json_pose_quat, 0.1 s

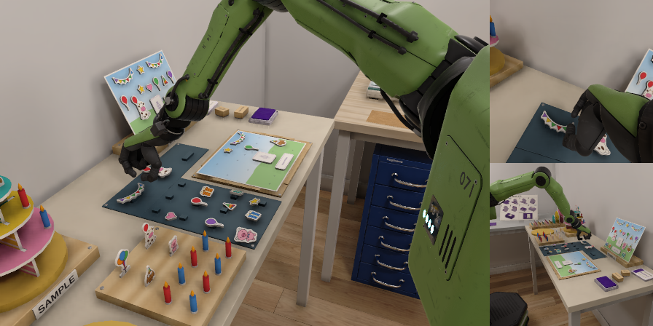R 575 -441 31, 11 16 -98, 89 -45 3, 6, tips 17 32 106, 18 62 108, 7 44 74, -10 40 66. Base. Camera 285 302 522, 6 -86 -51, -100 -7 -1
{"arm": {"position": [0.575, -0.441, 0.031], "rotation": [0.039, -0.846, -0.525, -0.090], "gripper": 0.006, "thumb": [0.017, 0.032, 0.106], "index": [0.018, 0.062, 0.108], "middle": [0.007, 0.044, 0.074], "ring": [-0.010, 0.040, 0.066]}, "base": [0.000, 0.000, 0.000]}

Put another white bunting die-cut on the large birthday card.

{"arm": {"position": [0.578, -0.423, 0.031], "rotation": [0.034, -0.845, -0.525, -0.094]}}
